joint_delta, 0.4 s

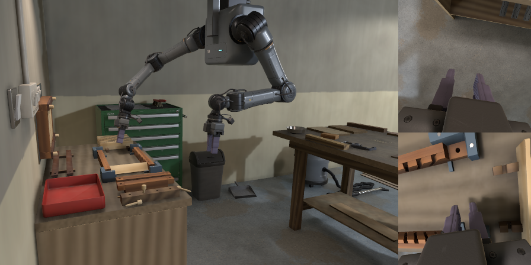R joints 59 43 -98 75 -37 -11 118, 530 -266 76, 25 19 -95, -1 -98 -20, 18. L joints -39 1 6 128 -22 -82 16, 228 260 126, 11 3 -99, -4 -100 -4, 35. Torso joints 630. Base. Camera 819 1388 458, -42 -89 -20, -91 42 2

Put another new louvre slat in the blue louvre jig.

R530542462495471464470500 L500501499499500501501500 B500500500
